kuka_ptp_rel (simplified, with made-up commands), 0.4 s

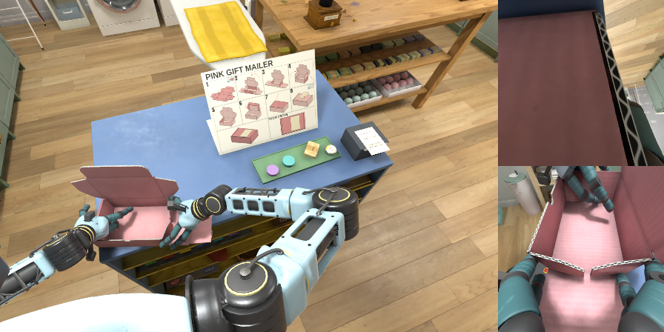R joints 54 61 -92 113 95 -25 42, 393 -76 828, 14 73 -66, 98 -18 1, 112, tips 18 -66 131, 19 88 118, -19 62 132, -19 -64 132. L joints 30 45 -69 119 1 -63 -30, 477 106 833, 71 -16 -68, 29 95 8, 19, tips 18 25 133, 19 -10 132, -19 -66 131, -19 65 131. Torso joints 710. Base. Camera 26 -212 1627, 53 -17 -83, -27 -96 2

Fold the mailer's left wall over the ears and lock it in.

L: PTP_REL {A1 -0.31, A2 0.46, A3 0.07, A4 0.77, A5 -0.06, A6 -0.16, A7 0.26}
L: GRIP(16.8)
L: SET_index({index_x 0.0, index_y -6.9, index_z -0.9})
